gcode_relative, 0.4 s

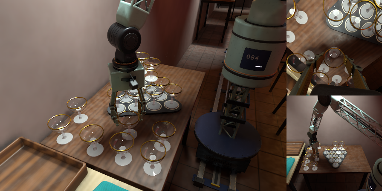R 720 -467 102, 0 0 -100, -64 77 0, 87. Base. Camera 1268 -163 647, -75 -33 -57, -40 92 0

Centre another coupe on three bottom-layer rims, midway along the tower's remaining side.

G91 G1 X0.0 Y-0.1 Z18.9 A0.0 B0.0 C0.0 S77.8
